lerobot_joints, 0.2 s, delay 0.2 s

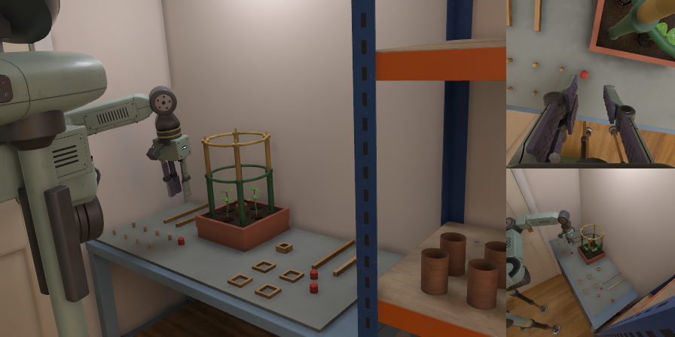R joints -72 103 73 115 75 94 136, 662 84 172, 11 -1 -99, -4 -100 1, 32. Torso joints 618. Base. Camera -314 -734 543, 83 50 -25, 49 -87 -7
{"j1.pos": -71.6, "j2.pos": 103.0, "j3.pos": 73.3, "j4.pos": 114.6, "j5.pos": 75.0, "j6.pos": 94.5, "j7.pos": 136.3, "grip.pos": 26, "t1.pos": 617.6, "forward.pos": 0.0, "left.pos": 0.0, "turn_left.pos": 0.0}

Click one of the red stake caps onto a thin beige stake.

{"j1.pos": -74.6, "j2.pos": 97.0, "j3.pos": 81.8, "j4.pos": 120.5, "j5.pos": 84.5, "j6.pos": 88.6, "j7.pos": 135.8, "grip.pos": 26, "t1.pos": 617.7, "forward.pos": -0.1, "left.pos": 0.0, "turn_left.pos": 0.0}
